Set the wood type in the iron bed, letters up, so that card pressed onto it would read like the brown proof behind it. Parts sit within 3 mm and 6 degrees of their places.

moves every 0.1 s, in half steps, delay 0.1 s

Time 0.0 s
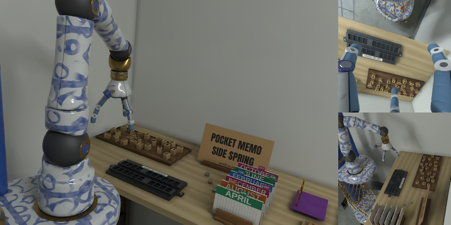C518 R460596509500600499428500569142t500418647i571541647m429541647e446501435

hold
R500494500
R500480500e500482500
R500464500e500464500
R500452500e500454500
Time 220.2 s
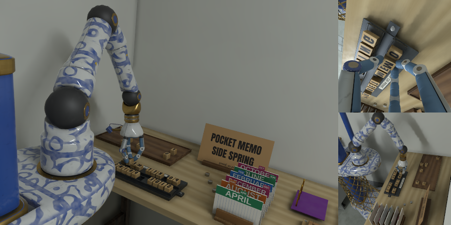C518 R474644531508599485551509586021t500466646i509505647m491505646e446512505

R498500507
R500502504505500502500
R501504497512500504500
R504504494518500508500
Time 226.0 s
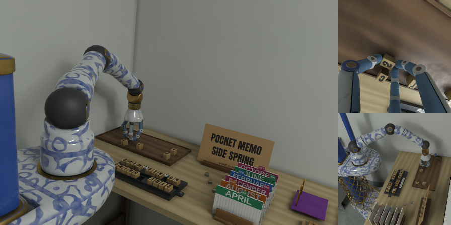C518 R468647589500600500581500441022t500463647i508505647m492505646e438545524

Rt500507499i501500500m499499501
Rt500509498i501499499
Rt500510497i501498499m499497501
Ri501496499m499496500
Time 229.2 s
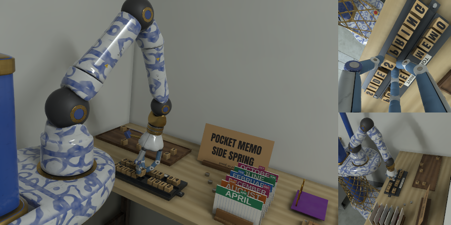C518 R488641506484599500550508586021t500467647i509506647m491506648e476503483

R500516500
R500512500
R500506500
R504502500
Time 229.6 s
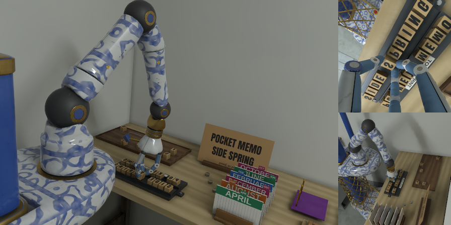C518 R488644506484599500550508586021t500467647i509506647m491506648e477506485

R507502502499500498500
R504504500500500494500
R498504501501500487500
R494504500501500480500
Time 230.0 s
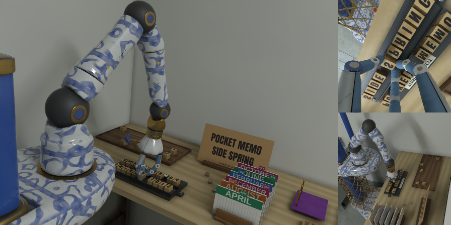C518 R489644506487599500550507586021t500466647i509506646m491506648e477506486

R492504501502500478500
R492506501501500480500
R496506501501500485500
R499504503501500491500
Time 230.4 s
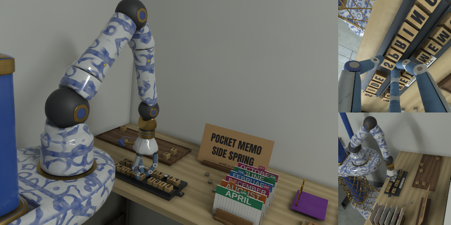C518 R488646506501600501551499586021t500466647i509506646m491506648e470505489

hold
hold
Rt500491500i500499500m501499499
Rm501499498
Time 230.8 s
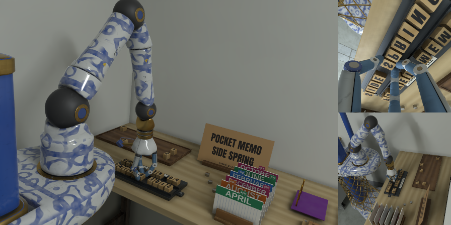C518 R488646506503600501551497586021t500466647i509506646m491505647e468505490

Rt500491500i499498501
Rt500493500i499499501
Rt500498500i499500500m499500501
Rt500501500i500500499
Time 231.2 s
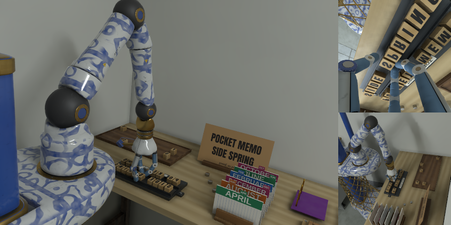C518 R488646506503600501551497586027t500455647i508504647m492505646e468505491

hold
hold
hold
R501496502
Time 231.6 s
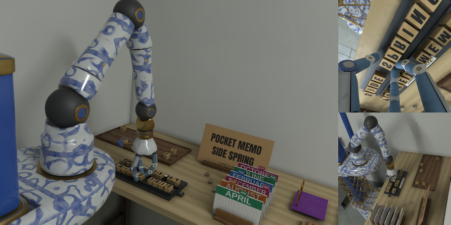C518 R488646506503600501551497586026t500456647i508505646m491505647e469505490

R501492504
R501476504
R497460510
R486456542500504500500
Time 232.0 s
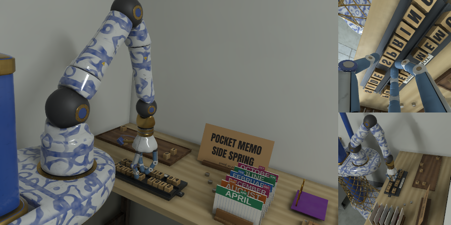C518 R488643507503600501551497586026t500456647i508504646m491505647e467503490

R473462581499506503500
R463478611499506503500
R461490620501506502500
R459496621501506502500
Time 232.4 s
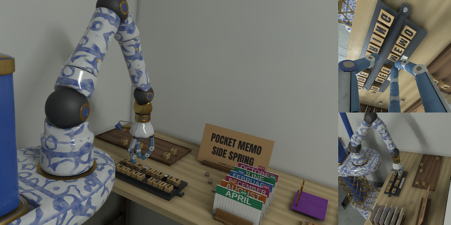C518 R482636525502600501554498584026t500456647i508504646m491505647e456502493

R461498620501506502500
R461498622501506502500
R461498622501508502500
R459498621501508502500e463554549
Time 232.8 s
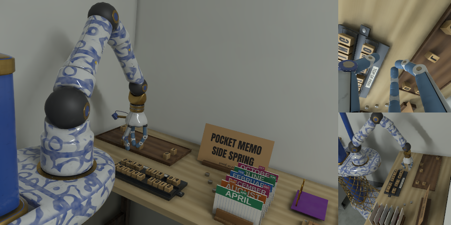C518 R474636550501600500558500581026t500456647i508504646m491505647e447510503

R461498620503506501500
R462500620503506501500
R465504610
R472512584501504502500
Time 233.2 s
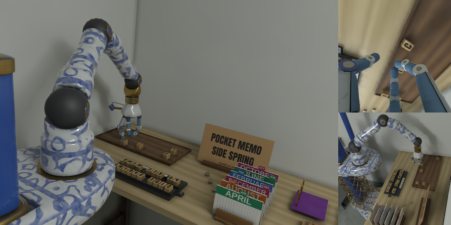C518 R465636575500600499562500578026t500456647i508504646m491505647e440522514

R484516553
R495512526503502501500
hold
hold
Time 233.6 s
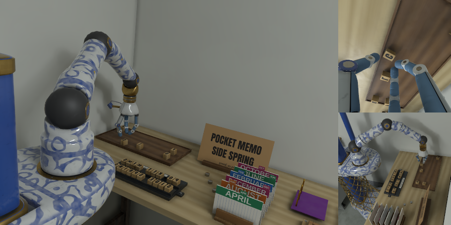C518 R462638585500600499563501577026t500456647i508504646m491505647e440533519

hold
hold
hold
R500512500
R501524502
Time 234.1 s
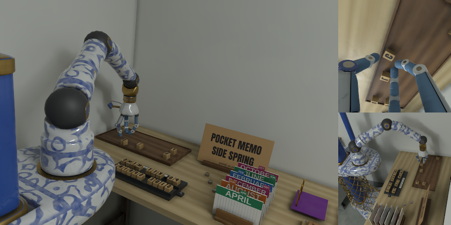C518 R462638585500600500563500577026t500456647i508504646m491505647e440533519

R501530502
R500528500
R499526498
R500520500
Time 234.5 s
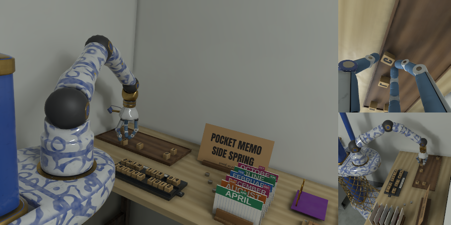C518 R462644585500600500563501577026t500456647i508504646m491505647e440536521

R501512502
R500508500
hold
hold
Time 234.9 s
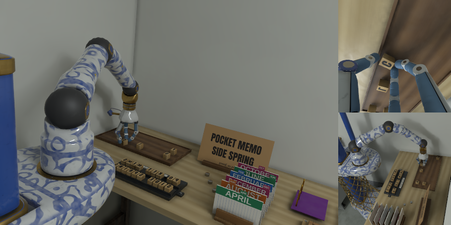C518 R462647585500600500563500577026t500456647i508504646m491505647e441538522

hold
Rt500509500
hold
Rt500508500
Rt500505500
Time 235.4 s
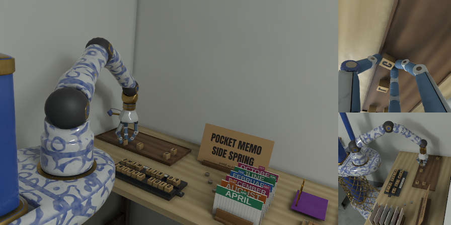C518 R462647585500600500563500577022t500462647i508505646m491505647e441538522

Rt500508499
Rt500509498m501499499
Rt500510498i500499501
Rt500510497i500497501m501496499
Ri500495500m501494498
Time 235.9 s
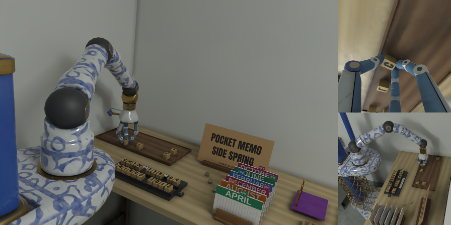C518 R462647585500600500563500577021t500467647i509507647m491507647e441538522

hold
hold
R502480499
R504460494
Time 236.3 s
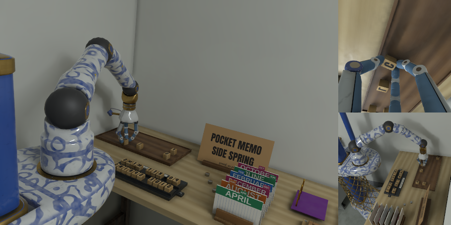C518 R462647585500600500563500577021t500467647i509507648m492507647e441538522

R517442472501498502500
R535440446501496504500
R553460420500496506500
R565484402498496507500
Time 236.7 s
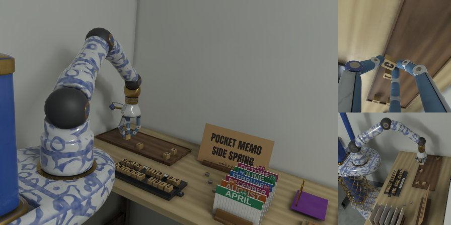C518 R466637580499600501562500578021t500467647i509507648m492507647e442528517

R569500394498496507500
R570502392500494506500e551456459
R570502392500494506500
R570502392498494507500
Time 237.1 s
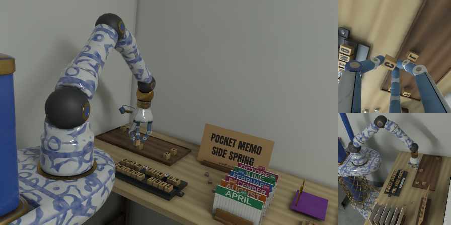C518 R480635559494600501560503580021t500467647i509507648m492507647e453516508

R570502392498496507500
R570502392498496507500
R568500392500494506500
R568502392500494506500
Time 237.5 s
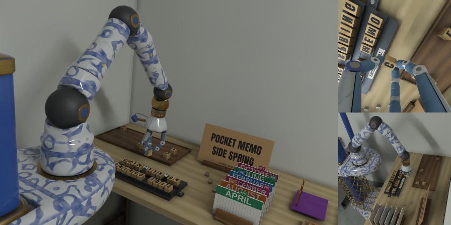C518 R494636536488599501556505582021t500467647i509507648m492507647e465510498

R567506395498496507500
R563510403498496507500
R547518428500496504500
R528524455499498503500
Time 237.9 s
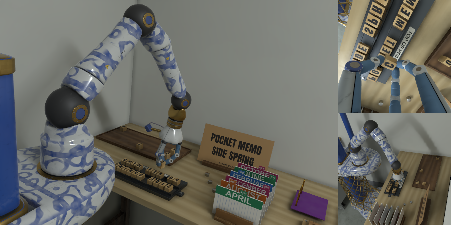C518 R508637515483599502553508585021t500467647i509507648m492507647e478508488

R512516480
R504506494500500500500
R500500500
hold
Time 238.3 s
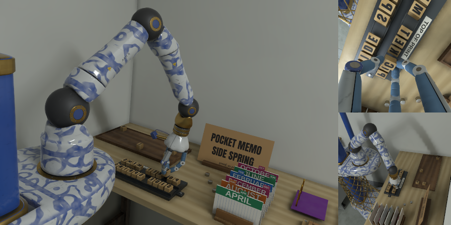C518 R511640509482598501552508585021t500467647i509507648m492507647e483510486

hold
hold
R500506500501500502500
R497512499503502503500
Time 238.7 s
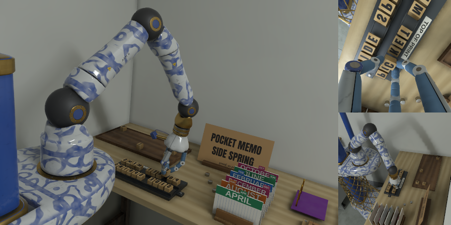C518 R511640509482598502552508585021t500467647i509507648m492507647e483510486

R499516498
R499514498
R500510500
R500506500
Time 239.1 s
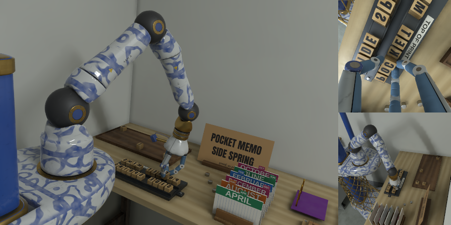C518 R511643509481598503553508585021t500467647i509507648m492507647e485512486

R504504500
R507502502
R503502503502500495500
R498504501501500487500
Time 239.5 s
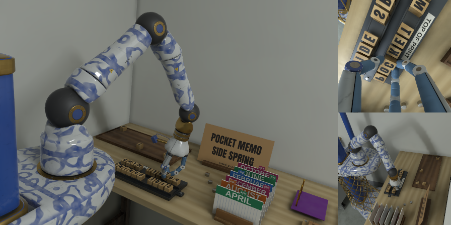C518 R512644509481598503553507585021t500467647i509507648m492507647e486513486

R494504500501500480500
R492504501502500478500
R494506502501500480500
R497506503501500485500
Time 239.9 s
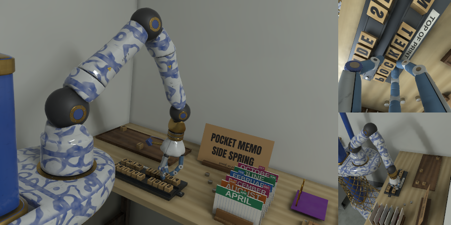C518 R511645509494600505553499585021t500467647i509506648m492507647e482510487

hold
Rt500499500i500499499m500498500
Ri501499499m500497500
Ri502499499m500496500
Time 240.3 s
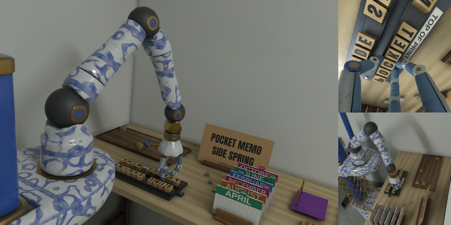C518 R511646509499600505553496585022t500465647i509506648m491506647e480510488

Rt500491500i502498499m500496500
Ri500498499
Rt500492499i499499499m501497499
Ri498501500m502499499
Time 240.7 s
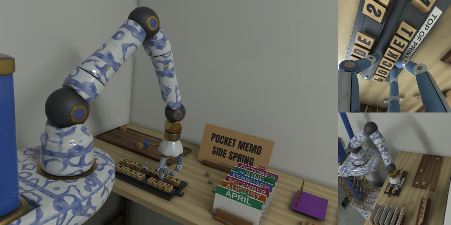C518 R511646509499600505553496585027t500456647i510504646m491503647e480510488

Rt500499500m501501499
Rt500501500m500503499
Rm499504499
Rt500501500m499502500
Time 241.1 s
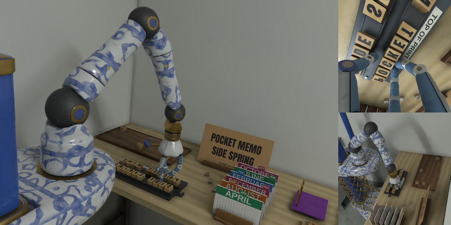C518 R511646509499600505553496585027t500455647i509505646m492505646e480510488

Rt500501500m499500501
Rt500501500m500499501
Rt500501500
Rt500501500m500499500
Rt500501500
hold
R501498502
R501494504
R501488504
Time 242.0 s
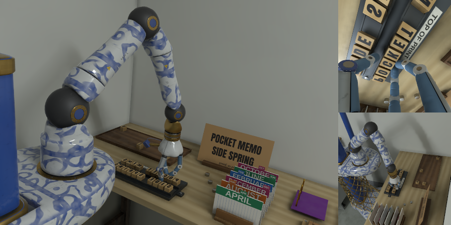C518 R511646509499600505553496585027t500456647i509505646m491505647e480510488

R500478500
R500460500
R498446501e463468488
R498460501
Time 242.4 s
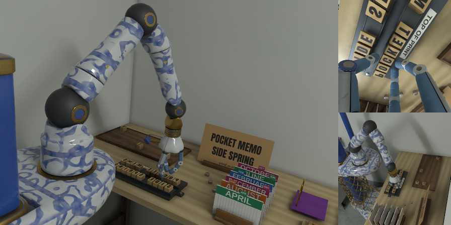C518 R511641510499600505553496585027t500456647i509505646m491505647e477507486

hold
hold
hold
R499486498500496500500t500514500i512507500m488507500
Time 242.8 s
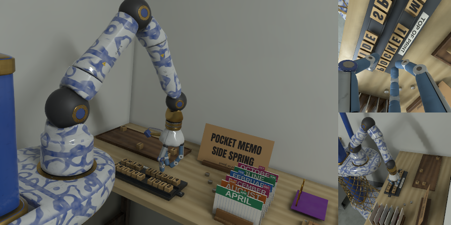C518 R511636510499600505553496585027t500456647i509505646m491505647e473504486

R497470499499488498500t500508500i522513500m478513500
R483458496499468498500t500499500i525514500m475514500
R467452493497450497500t500488500i522513500m478513500
R455454489497440497500t500484500i519511500m481511500
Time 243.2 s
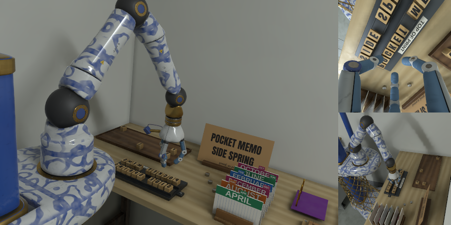C518 R510631509499600505543496590049t500464647i526515647m473515647e470500483

R446458487497434497500t500483500i517510500m483510500
R441464486497432499500t500483500i517509500m484509500
R439466485496434500500t500483500i516509500m484509500
R441468486496436500500t500484500i516509500m484509500
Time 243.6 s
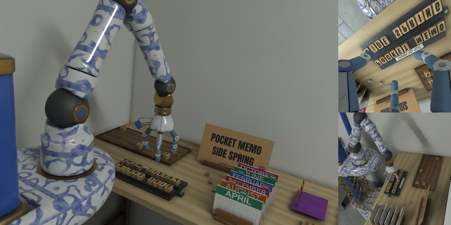C518 R499621507500600503498497600097t500443647i549528647m451528647e462493474

R444470487496440500500t500483499i516509499m484509499
R457478489497454499500t500489500i512507499m488507499
R471486492498470501500t500494500
R486494497498486501500t500495500
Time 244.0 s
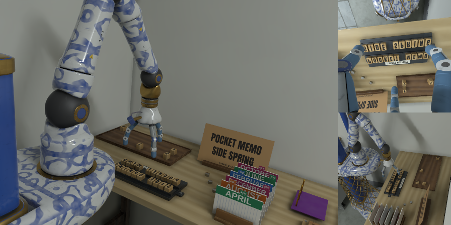C518 R488615504501600501457500590142t500422647i569539647m432539647e455488466

R496498500t500497500
hold
hold
hold
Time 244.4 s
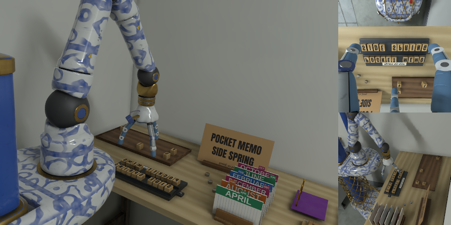C518 R486615503501600500451500587142t500418647i571541646m429541646e454487465

hold
hold
hold
hold
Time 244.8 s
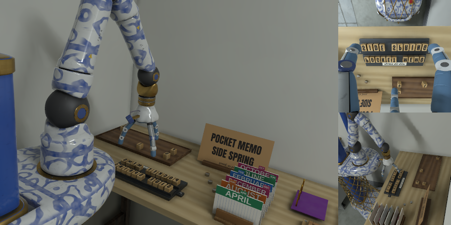C518 R486615503500600500452500588142t500418647i571541646m429541646e454487465

hold
hold
hold
hold
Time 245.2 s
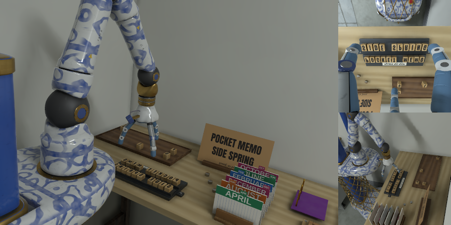C518 R486615503500600500452500588142t500418647i571541646m429541646e454487465

done
